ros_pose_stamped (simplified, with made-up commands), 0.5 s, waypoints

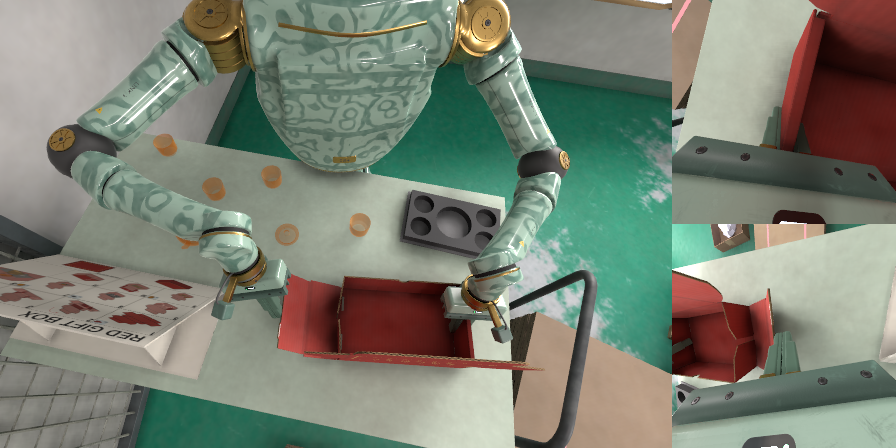R 528 -170 113, 39 26 -88, -2 -96 -29, 0. L 572 220 22, 32 -4 -94, -13 -99 0, 9. Base. Camera 660 -86 771, -43 7 -90, 8 100 4
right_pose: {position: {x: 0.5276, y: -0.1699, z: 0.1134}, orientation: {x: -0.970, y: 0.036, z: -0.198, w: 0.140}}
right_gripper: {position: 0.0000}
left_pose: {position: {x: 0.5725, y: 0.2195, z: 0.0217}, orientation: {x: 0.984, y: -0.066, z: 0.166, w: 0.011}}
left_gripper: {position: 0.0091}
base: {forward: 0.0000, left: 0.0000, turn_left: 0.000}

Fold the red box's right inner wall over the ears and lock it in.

right_pose: {position: {x: 0.5303, y: -0.1578, z: 0.1211}, orientation: {x: -0.965, y: 0.029, z: -0.197, w: 0.172}}
right_gripper: {position: 0.0048}
left_pose: {position: {x: 0.5725, y: 0.2192, z: 0.0109}, orientation: {x: 0.984, y: -0.065, z: 0.168, w: 0.011}}
left_gripper: {position: 0.0000}
base: {forward: 0.0000, left: 0.0001, turn_left: 0.000}
